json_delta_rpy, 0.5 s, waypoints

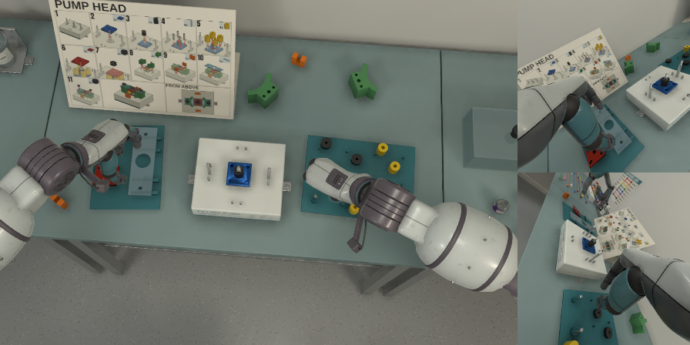R 681 -100 117, 28 -2 -96, 50 86 13, 6, tips 21 39 153, 24 76 155, 8 54 92. L 682 336 155, -5 -20 -98, -97 24 0, 43, tips 21 -15 153, 21 -101 154, 8 -55 93. Base. Camera 250 21 1437, 32 2 -95, 8 -100 1

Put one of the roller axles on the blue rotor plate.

{"right": {"position": {"x": 0.1, "y": -2.6, "z": -9.2}, "rotation": {"roll": -0.2, "pitch": 0.1, "yaw": 0.0}, "grip": 0.06, "thumb": {"thumb_x": 0.2, "thumb_y": -0.4, "thumb_z": 0.7}, "index": {"index_x": 0.1, "index_y": 1.5, "index_z": 0.4}, "middle": {"middle_x": 0.0, "middle_y": -0.1, "middle_z": 0.5}}, "left": {"position": {"x": 0.4, "y": 0.2, "z": -0.4}, "rotation": {"roll": 0.1, "pitch": 0.1, "yaw": 0.0}, "thumb": {"thumb_x": 0.0, "thumb_y": 0.4, "thumb_z": 0.0}, "index": {"index_x": 0.0, "index_y": 0.3, "index_z": 0.0}, "middle": {"middle_x": 0.0, "middle_y": 0.0, "middle_z": 0.1}}}
